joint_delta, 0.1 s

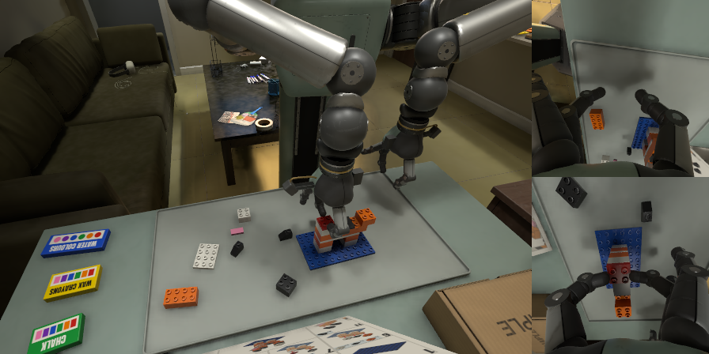R joints 115 14 -119 92 -66 23 -26, 554 -64 98, 1 0 -100, -98 -22 -1, 25, tips 0 -24 129, 23 78 145, 0 19 130, -23 78 145. L joints 118 34 -116 128 -67 15 15, 398 138 86, -5 -2 -100, 97 23 -5, 43, tips 0 31 145, 23 -103 129, 0 -30 147, -23 -100 131. Torso joints 628. Base. Camera 937 -195 560, -76 1 -65, 4 100 -3

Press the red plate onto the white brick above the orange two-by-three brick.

R500500501501499501501504t500498500i500501500m500502500 L501500500501500500501500t500500500i500500500m500500500r500496496 B500500500
